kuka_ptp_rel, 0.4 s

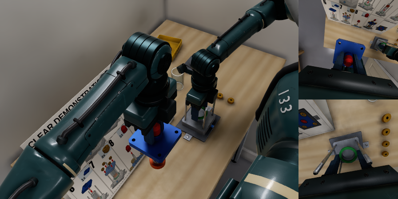R joints 73 40 -99 116 69 -79 75, 362 -127 67, 0 0 -100, 8 -100 0, 52. L joints 103 46 -84 130 107 -96 92, 317 143 304, 0 0 -100, 11 -99 0, 27. Torso joints 493. Base. Camera 88 381 794, 46 -47 -76, -76 -64 -6

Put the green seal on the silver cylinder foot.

R: PTP_REL {A1 -1.03, A2 -0.21, A3 -0.50, A4 -0.77, A5 -1.15, A6 0.83, A7 -0.14}
R: GRIP(42.6)
L: GRIP(0.0)
